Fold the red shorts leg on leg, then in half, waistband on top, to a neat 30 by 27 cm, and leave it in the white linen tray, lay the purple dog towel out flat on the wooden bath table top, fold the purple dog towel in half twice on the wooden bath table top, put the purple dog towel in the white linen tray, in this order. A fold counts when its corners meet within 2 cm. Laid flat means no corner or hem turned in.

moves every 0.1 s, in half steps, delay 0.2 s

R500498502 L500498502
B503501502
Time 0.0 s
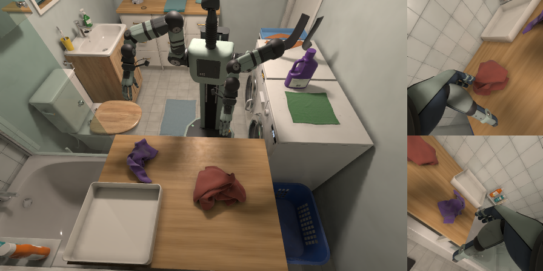C555 R408674445500600500482500402081t513490603i518589604m503590605r489590602e466607495 L525685396500600500519500598080t513510603i518411604m503411605r489410602e583621460

B512503506
R502500500 B523506512
B534509518
B541511522
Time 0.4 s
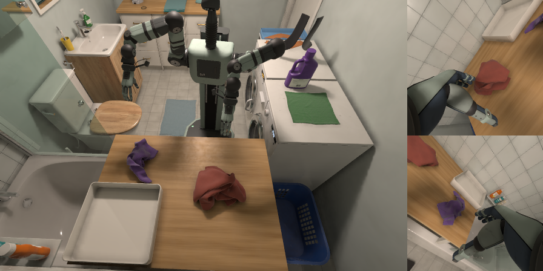C555 R410674439500600500484500401081t513490603i518589604m503590605r489590602e467607488 L528684392500600500517500599080t513510603i518411604m503411605r489410602e585621455

B546513524
B548513525
L503496508 B546513525
B541511523
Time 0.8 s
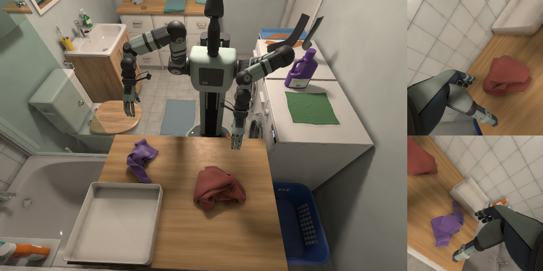C555 R419674409500600501491501400081t513490603i518589604m503590605r489590602e473607465 L540685371500600501510499600080t513510603i518411604m503411605r489410602e592621440

B533509518
B524507513
B513504507
hold
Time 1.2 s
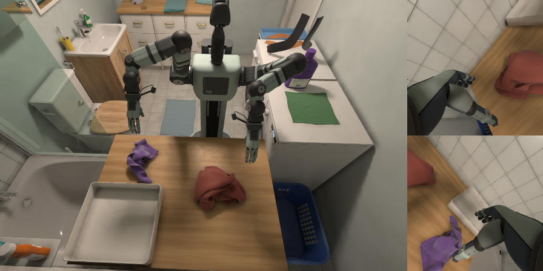C555 R429674389500600501497501400081t513490603i518589604m503590605r489590602e479607447 L551685358500600501504499600080t513510603i518411604m503411605r489410602e600621430

hold
hold
hold
hold
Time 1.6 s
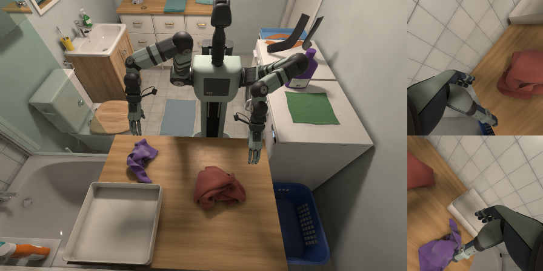C555 R429673389500600500497500400081t513490603i518589604m503590605r489590602e479607446 L552684358500600500504500600080t513510603i518411604m503411605r489410602e600621429

hold
hold
hold
hold
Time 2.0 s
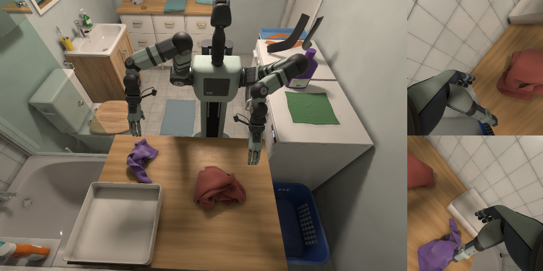C555 R429674388500600500497500400081t513490603i518589604m503590605r489590602e479607446 L552685357500600501504499600080t513510603i518411604m503411605r489410602e600621429

hold
hold
Re490492514
Re485486524
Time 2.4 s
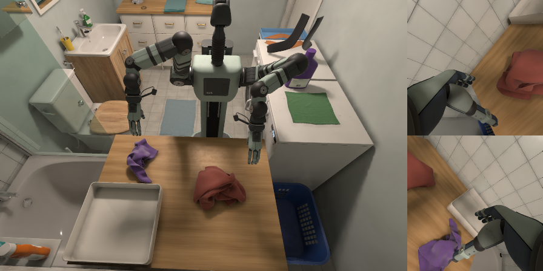C555 R429674388500600500497500400081t513490603i518589604m503590605r489590602e479607446 L552685357500600500504500600080t513510603i518411604m503411605r489410602e600621429

R506500502t500503501i500497501m500497500r500497500e492490518
R518506498500498500500t500506501i500494501m500493500r500493500e506498504
R534510489500496500500t500509501i500491501m500490500r500491500
R549518479500496500500t500511500i500490500m500489500r500490500
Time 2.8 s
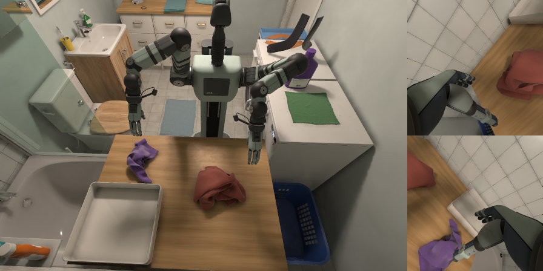C555 R430675388500600500498500400081t513492604i518586605m503587605r490587602e478605450 L552685358500600500504500600080t513510603i518411604m503411605r489410602e600621429

R563526474500494500500t500511500i500490500m500489500r500489500e536512493
R573532474500494500500t500509501i500496501m500497500r500494500e528504505
R577536474500492500500t500501500i500500499m500499500r500500499e516498514
R575540474498492500500t500502500i500498500m500498500r500499500e504496512
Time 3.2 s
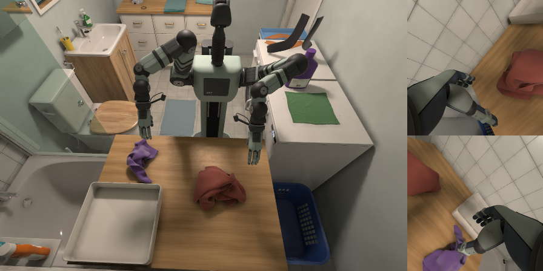C555 R444680382500600501502501400057t513505605i518574606m503575605r490574602e484607450 L552685357500600501504499600080t513510603i518411604m503411605r489410602e600621429

R573544474498492500500i500498499r500498500e496498506
R571546474500492500500t500509500i500495501m500496500e490498496
R569548474500492500500t502527496i500485499m500492499e484500488
R567550476500494502500t500502500i500498500m500499500e479502481
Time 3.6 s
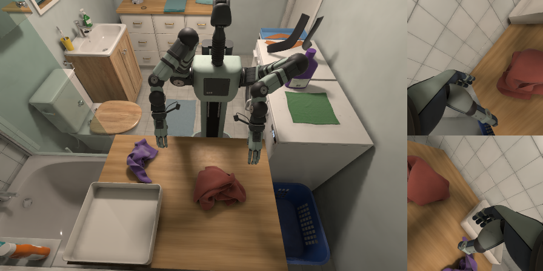C555 R461690376500600500508500400052t513508605i518573605m503573605r490573602e484606451 L552685358500600500504500600080t513510603i518411604m503411605r489410602e600621429

R565552478500494502500t500492500i500503500e475506475
R564552480498492500500i500508500e471512465
R562554482498492500500m500502500e481518458
R560556482500492500500e487524452
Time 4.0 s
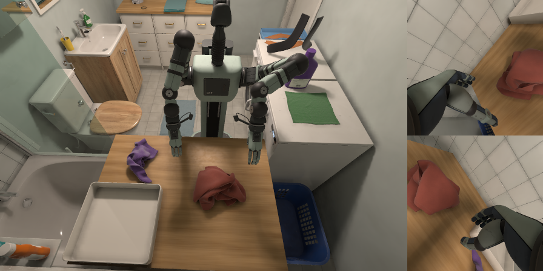C555 R476702370500600500513500401048t513510605i518571606m503571605r490573602e479607446 L552685357500600500504500600080t513510603i518411604m503411605r489410602e600621429

R558558483500494500500e499532448
R556564485498494500500e501538444
R552564487498494500500e507542446
R542560489500496500500e503542450
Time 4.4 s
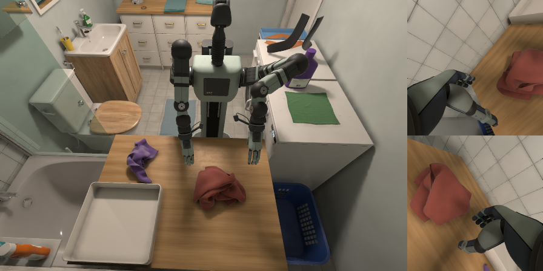C555 R487713366500600500517500402052t513507605i518572605m503572605r490573602e478611439 L552685357500600500504500600080t513510603i518411604m503411605r489410602e600621429

R534552493500496500500e497538456
R524538495
R514522500
R504508502
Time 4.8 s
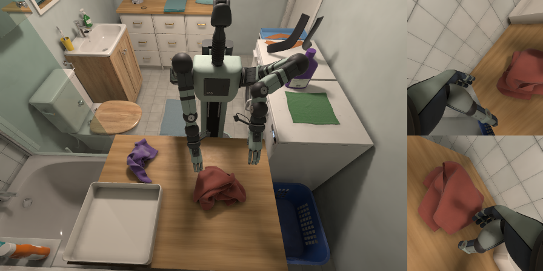C555 R497727364500600500521500402052t513507605i518572605m503572605r490573602e479621427 L552685357500600500504500600080t513510603i518411604m503411605r489410602e600621429

hold
hold
hold
hold
hold
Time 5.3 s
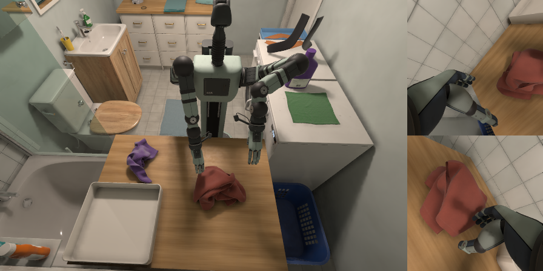C555 R497728364500600500521500402052t513507605i518572605m503572605r490573602e480622426 L552685357500600500504500600080t513510603i518411604m503411605r489410602e600621429

R498498504
hold
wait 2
R500510502
R500526500500498500500
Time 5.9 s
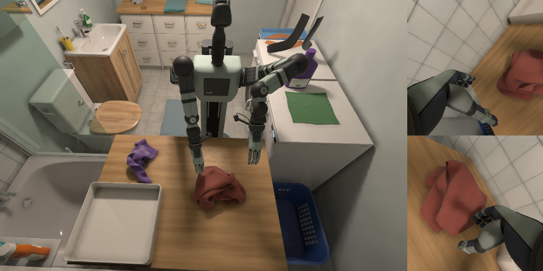C555 R497728364500600500521500402052t513507605i518572605m503572605r490573602e480622426 L552685357500600500504500600080t513510603i518411604m503411605r489410602e600621429

R502540500
R504546500e491538468
R504548500e479542465
R502548500
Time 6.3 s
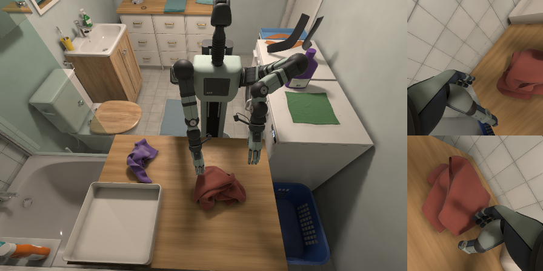C555 R498735363500600500522500402052t513507605i518572605m503572605r490573602e479627421 L552685357500600500504500600080t513510603i518411604m503411605r489410602e600621429

R500540500
R502530500
R502516502
hold
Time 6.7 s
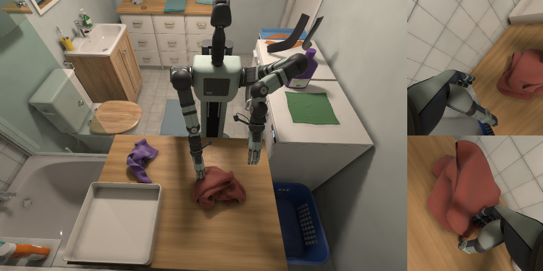C555 R498745363500600500521500402052t513507605i518572605m503572605r490573602e478634416 L552685357500600500504500600080t513510603i518411604m503411605r489410602e600621429

hold
R498502502
hold
hold
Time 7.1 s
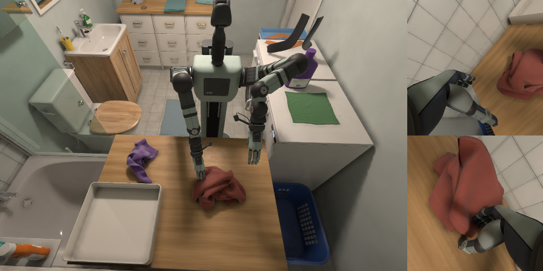C555 R499746363500600500521500402052t513507605i518572605m503572605r490573602e478635416 L552685357500600500504500600080t513510603i518411604m503411605r489410602e600621429

Rt500503500i500497500m500498500r500497500
Rt500505500i500495500m500495500r500495500
Ri500495500r500495500
Rt500504500i500495500m500495500r500495500
Rt500504500i500495500m500495500r500495500
Rt500504500i500495500m500495500r500495500
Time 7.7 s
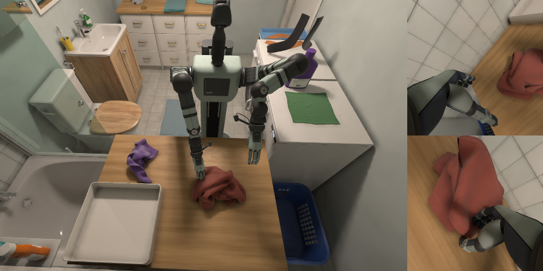C555 R499746363500600500521500402044t513511605i517568605m503568605r490568602e478635416 L552685357500600501504499600080t513510603i518411604m503411605r489410602e600621429

Rt499504500i500495500m500495500r500495500
Rt499504500i500495500m500495500r500495500
Rt500504500i500495500m500495500r500495500
Rt500505500i500495500m500495500r500495500
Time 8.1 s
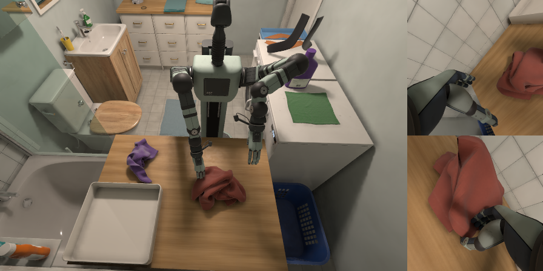C555 R499746363500600500521500402035t513515605i517563605m503563605r490563602e478635416 L552685357500600500504500600080t513510603i518411604m503411605r489410602e600621429

Rt500505500i500495500m500495500r500495500
Rt500505500i500495500m500495500r500495500
Rt500505500i500495500m500495500r500495500
Rt500505500i500494500m500495500r500495500
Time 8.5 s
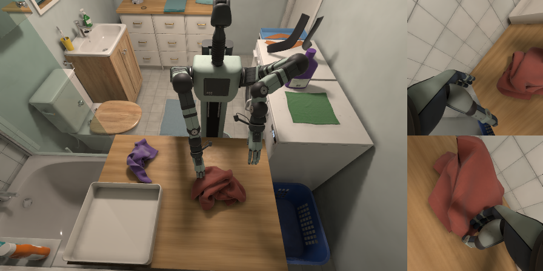C555 R499746363500600500521500402023t513521605i517557605m503556605r490557602e478635416 L552685357500600500504500600080t513510603i518411604m503411605r489410602e600621429

Rt500505500i500494500m500495500r500495500
Rt500506500i500494500m500494500r500495500
Rt500506500i500493500m500494500r500495500
Rt500507499i500493499m500494499r500495500
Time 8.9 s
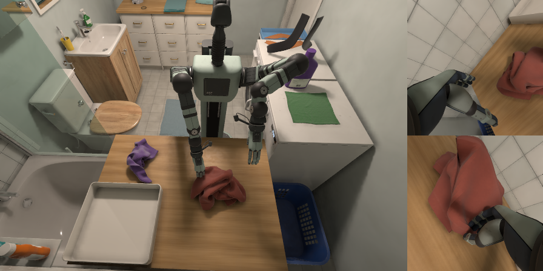C555 R499746363500600500521500402014t513525605i517552606m503552606r490551602e478635416 L552685357500600500504500600080t513510603i518411604m503411605r489410602e600621429

Rt500509499i500492499m500493499r500494500
Rt500505499i500492498m500493499r500494500
Rt501504499i500492498m500493499r500494500
Ri500498499m500492499r500494500
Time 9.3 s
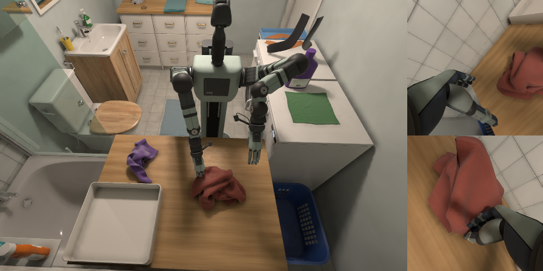C555 R499746363500600500521500402007t512526606i518547606m503546606r489545603e478635416 L552685357500600500504500600080t513510603i518411604m503411605r489410602e600621429

Rt502519494i499493497m501495497
Rt504535484i498484492m501491494
Rt507546472i497475486m502488491
Rt508544471i497474485m501486491
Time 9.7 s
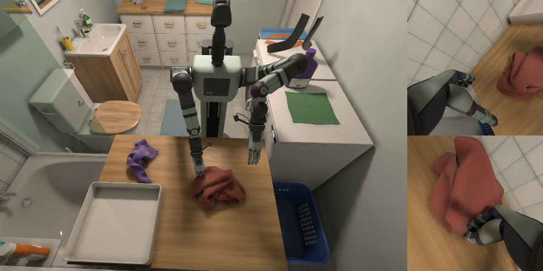C555 R499746363500600500521500402001t511529605i518543605m503542606r489538603e478635416 L552685357500600500504500600080t513510603i518411604m503411605r489410602e600621429

hold
hold
Rm501484491
hold
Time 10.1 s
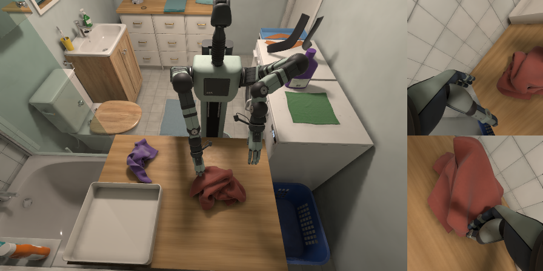C555 R499746363500600500521500402000t510532604i518542605m504545606r489538603e478635416 L552685357500600500504500600080t513510603i518411604m503411605r489410602e600621429

hold
Rt510542471i497475485
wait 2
R498486506
R496466506
R494448504
R492438506t510542471
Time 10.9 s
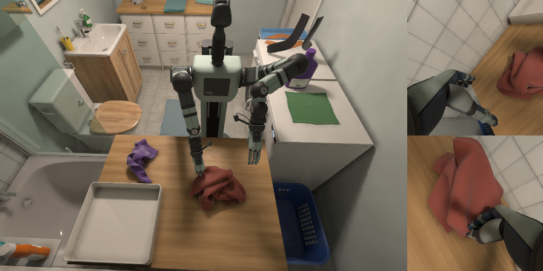C555 R498743363500600500521500402000t510532604i518542605m503545606r489538603e478632418 L552685357500600501504499600080t513510603i518411604m503411605r489410602e600621429

R492434506
R492434506t511540472
R494432506
R494434506
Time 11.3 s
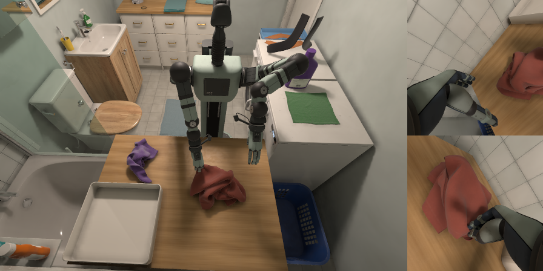C555 R497730364500600500521500402000t508535603i518540605m503545607r489538603e475622425 L552685358500600500504500600080t513510603i518411604m503411605r489410602e600621429

R494444504
R494458504
R496478504
R498492502
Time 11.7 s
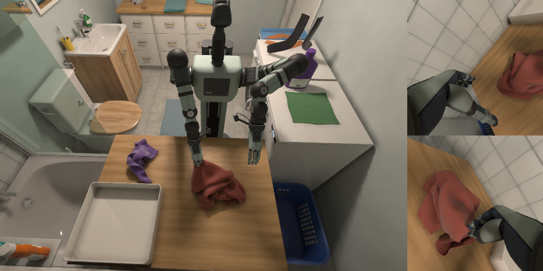C555 R496717365500600500521500402000t508535603i518540605m503546607r489538603e473615433 L552685358500600500504500600080t513510603i518411604m503411605r489410602e600621429

hold
hold
hold
hold
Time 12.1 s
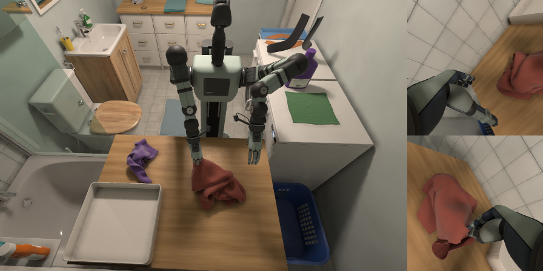C555 R496715365500600500522500402000t508535603i518540605m503546607r489538603e473614433 L552685357500600500504500600080t513510603i518411604m503411605r489410602e600621429

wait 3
R500488502496500498500 L506502508498502500500
R500474504494500498500 L514504514498504500500
R500458504490500498500 L527508521496506500500
R500444504486498496500 L535512529494508500500
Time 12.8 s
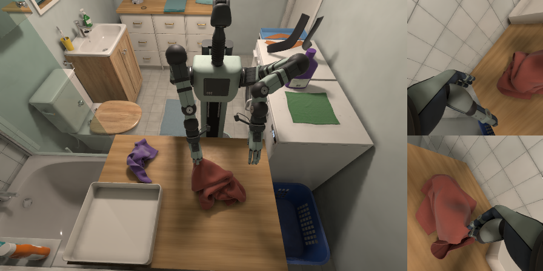C555 R496713365500600498522498402000t508535603i518540605m503546607r489538603e473613435 L554686358500600500505500600080t513510603i518411604m503411605r489410602e602621430

R502434506484496496500 L539514533492508502500
R504426506482496496500m501482490 L541516535492510502500
R504424504482498494500 L541520535492510500500
R504424504482498494500 L537520535490510500500
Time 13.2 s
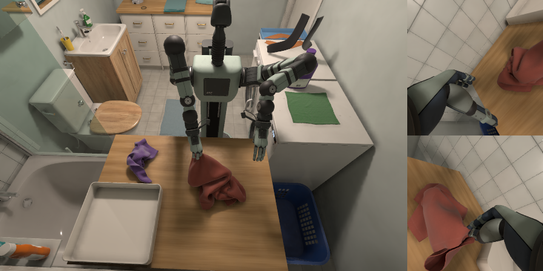C555 R496699365503599486523485404000t508536603i518540604m503546607r489538603e470607445 L562689365499600494512506599080t513510603i518411604m503411605r489410602e615625436

R504424502482498494500 L531520533492512502500
R504424502482498494500 L527518533492512502500
R504426504480496495500 L523520531492510500500
R504426504480496495500e455492531 L517520532492510500500
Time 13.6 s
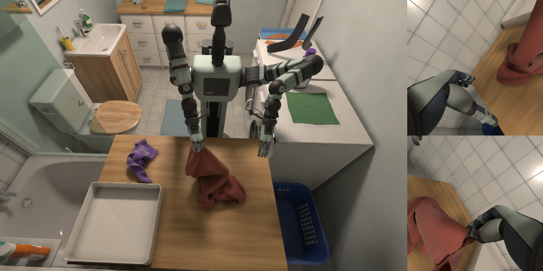C555 R498682365508596472524471407000t508536603i518540604m504546607r489538603e467602455 L570694372497599488520512597080t513510603i518411604m503411605r489410602e627633444

R506426504478496495500e420502516 L513522532492510502500
R506424502476496493500e414508508 L511522530494510502500
R506426502474496493500e430510506 L511522528494510502500
R510426502474496493500e446512503 L511522528492510502500
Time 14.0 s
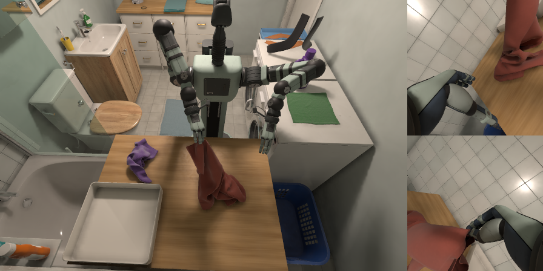C555 R500666365513589457525455414000t507537603i518539604m504546607r489538603e453602460 L573699378494598483527518594080t513510603i518411604m503411605r489410602e636643451

R516426500474494491500m501481489e460512503 L511524528492508502500
R518426500474494491500t512537473e468510501 L511524528494508502500
R516426500476496493500e468512493 L509524526494510502500
R516428498476496493500t512537474e466516485 L507524526494510502500
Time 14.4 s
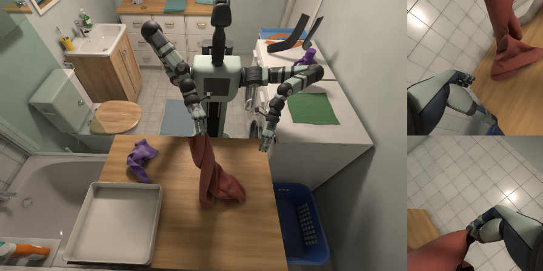C555 R503649364520578441524437426000t507538602i518539604m503547607r489538603e443604462 L575704384491597478533524591080t513510603i518411604m503411605r489410602e643655458

R516436498478494493500e467520479 L505524522494508502500
R514444500480496493500e471520477 L502520518496508500500
R508456500484498494500e481516480 L502514512496506500500
R506470500490498496500e490510486 L500510508
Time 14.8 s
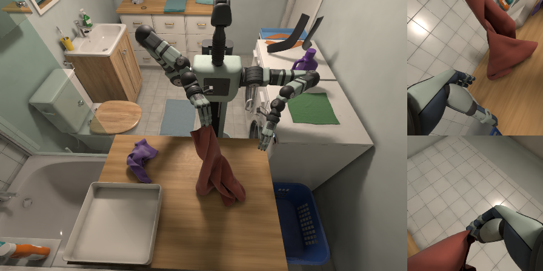C555 R507635363526566430523425438000t507538602i518539604m502547608r489538603e437608458 L577709388488596474539528588080t513510603i518411604m503411605r489410602e646669465

R502484502e494504492 L500504506500502500500
hold
R498498504498500500500
hold
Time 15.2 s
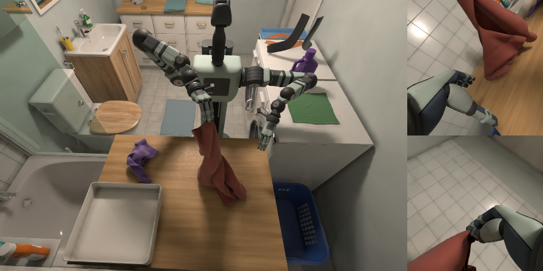C555 R508631362528563427522422441000t507538602i518539604m502547608r489538603e435609456 L577711389487596474541529587080t513510603i518411604m503411605r489410602e646672467

R498498504
hold
hold
hold
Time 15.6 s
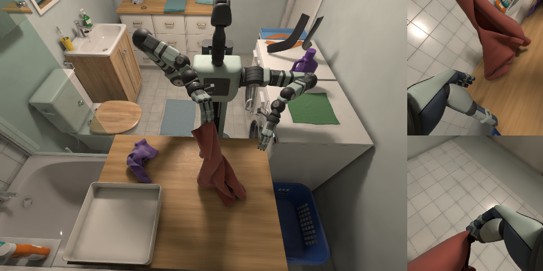C555 R508631362528562427522422442000t507538602i518539604m502547608r489538603e435609456 L577711389487596474541529587080t513510603i518411604m503411605r489410602e646672467

hold
R498498506
hold
hold
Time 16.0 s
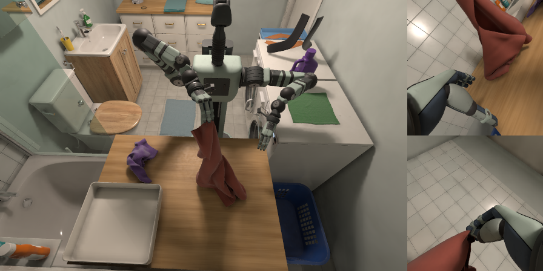C555 R508631362528562427522422442000t507538602i518538604m502547608r489538603e435609456 L577711389487596474541529587080t513510603i518411604m503411605r489410602e646672467

hold
hold
R496496502
R496490502e498494498 L498490502e500492500
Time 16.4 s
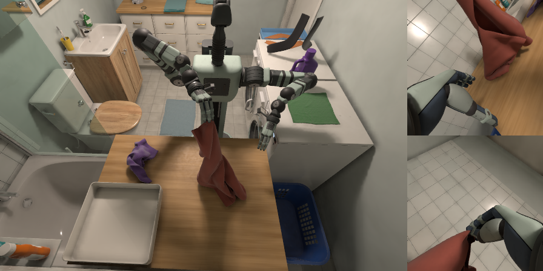C555 R508631362528562427522422442000t507539602i518538604m502547608r489538603e435609457 L577711389487596474541529587080t513510603i518411604m503411605r489410602e646672467

R498478504e500480498 L498476502e500478500
R498464504e500466498 L498464502e500464500
R498452504e500458500 L498454504e500456500
R498444504e500456502 L498444504e500450498
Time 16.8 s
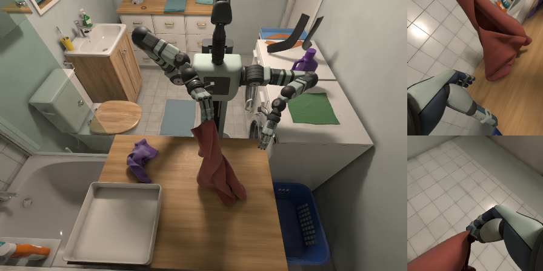C555 R508626362528562427522422442000t507539602i518538604m502547608r489538603e435605457 L577706389487596474541529587080t513510603i518411604m503411605r489410602e646668466

R498448504e500458500 L498450504e500452498
R496452504e500460500 L498454502e500456500
R496458502e500460500 L498458502e500458500
R498458502e500460498 L498458502e500458500
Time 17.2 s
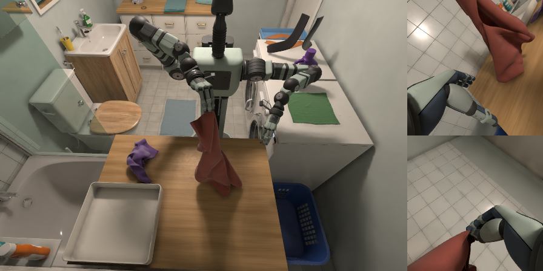C555 R508615362528562427522422442000t507539602i518538604m502547608r489538603e435595457 L577695389487596474541529587080t513510603i518411604m503411605r489410602e646658466

R498460504e500460498 L498460504e500458500
R498458504e500460498 L498458502e500458500
R498458504e500460498 L498460502e500458500
R498458504e500460498 L498458502e500458500
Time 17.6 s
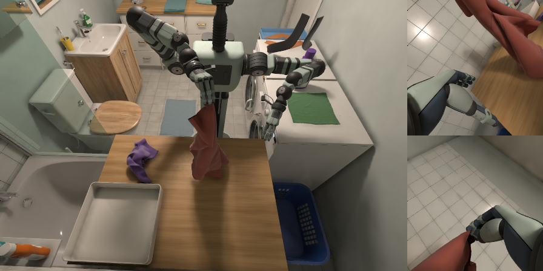C555 R508606362528562427522422442000t507539602i518538604m502547608r489538603e435586457 L577686389487596474541529587080t513510603i518411604m503411605r489410602e646649466

R496458504e500460498 L498460504e500460500
R496464504e498460496 L498464504e500462502
R498476504e498468494 L498476504e500468502
Re500486496 Le500484502
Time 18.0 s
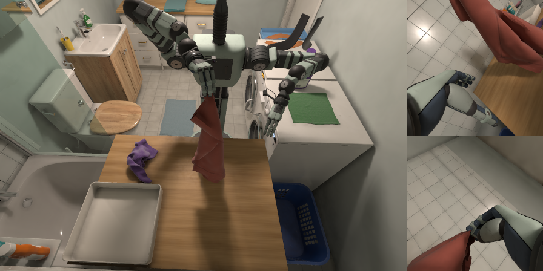C555 R508598362528562427522422442000t506539602i518538604m502547608r489538603e435577457 L577678389487596474541529587080t513510603i518411604m503411605r489410602e646641466

L498498502
hold
hold
hold
